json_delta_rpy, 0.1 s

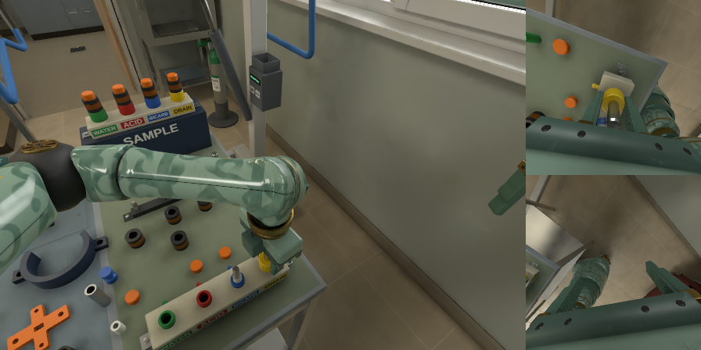R 405 -369 1079, 0 0 -100, -1 -100 0, 110. L 382 17 907, 0 0 -100, -75 -66 0, 35. Base. Head 5 45. Camera 152 8 1364, 70 6 -71, 9 -100 0

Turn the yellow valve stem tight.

{"left": {"rotation": {"roll": -0.1, "pitch": -0.1, "yaw": -11.5}, "grip": 0.22}}
